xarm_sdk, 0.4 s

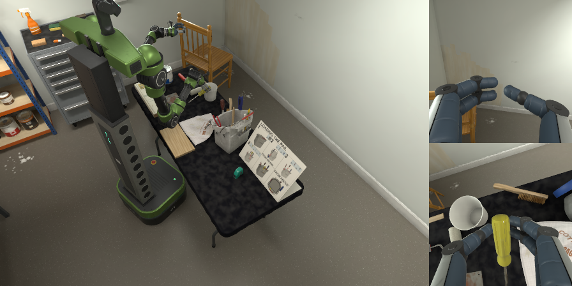R 598 -122 210, 45 -21 -87, -49 -87 -4, 24, tips 0 -20 144, 12 21 146, -12 21 146. L 845 327 427, 97 -23 4, -23 -97 -2, 9, tips 0 14 129, 12 -12 130, -12 -12 131. Base. Camera -612 -1259 1565, 48 42 -77, 66 -75 -1
right.set_servo_cartesian([598.3, -122.0, 210.1, -177.3, -30.0, -30.4])
right.set_gripper_position(161)
right.move_thumb(0.0, -19.7, 144.2)
right.move_index(11.5, 21.5, 146.3)
right.move_middle(-11.5, 21.3, 146.4)
left.set_servo_cartesian([844.6, 327.2, 426.7, -24.0, -87.8, -169.1])
left.set_gripper_position(61)
left.move_thumb(0.0, 13.7, 129.3)
left.move_index(11.5, -12.5, 130.5)
left.move_middle(-11.5, -12.5, 130.9)
base.move(0.0, 0.0, 0.0)

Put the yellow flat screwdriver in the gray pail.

right.set_servo_cartesian([613.3, -181.5, 284.6, -168.8, -42.0, -49.0])
right.set_gripper_position(62)
right.move_thumb(0.0, -1.5, 136.8)
right.move_index(11.5, 3.6, 140.4)
right.move_middle(-11.5, 3.3, 139.3)
left.set_servo_cartesian([844.5, 327.1, 426.8, -24.4, -87.8, -168.7])
left.set_gripper_position(60)
left.move_thumb(0.0, 14.1, 129.2)
left.move_index(11.5, -12.6, 130.4)
left.move_middle(-11.5, -12.3, 130.9)
base.move(0.1, 0.1, 0.0)
